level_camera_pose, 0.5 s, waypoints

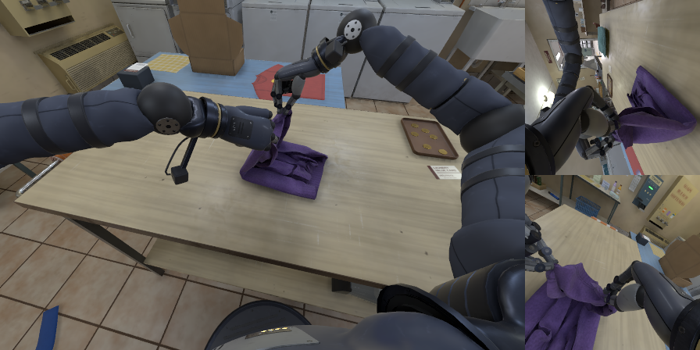R 54 292 485, -17 98 -9, -90 -12 42, 0, tips 15 37 126, 25 49 125, 7 52 126, -10 43 56, -22 42 51. L 4 294 357, 26 63 73, -94 -1 34, 0, tips 14 -35 126, 18 -49 125, 8 -48 125, -10 -43 56, -22 -42 51. Base. Head -14 50. Camera 1306, 0 76 64, 100 0 0
R514573371483598491410488542000t500500500i500500500m500500500r500500500l500500500 L501574339526563573406499534000t500500500i500500500m500500500r500500500l500500500 B500500500 E500500

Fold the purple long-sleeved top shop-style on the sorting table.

R516575371485598488402486513000t502528489i496489495m499488494 L503575338528561574417477551000t504471489i502513494m497511494
